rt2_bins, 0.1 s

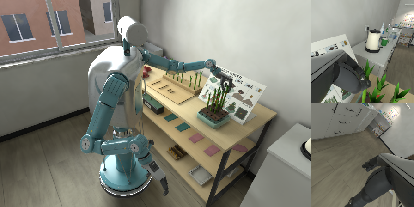R 324 -502 58, 0 -1 -100, 82 -58 0, 96, tips 15 -12 123, 21 106 124, 4 106 125. L 704 134 225, 7 -70 -71, -100 -9 -1, 1, tips 16 -34 124, 16 -55 126, 7 -45 63. Base. Camera 372 -1024 879, -10 81 -57, 99 14 2

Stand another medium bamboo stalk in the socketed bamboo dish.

0 128 128 128 128 128 128 0 128 128 128 128 128 128 128 128 128 129 128 126 131 127 128 254 128 128 128 128 128 128 128 128 128 128 128 128
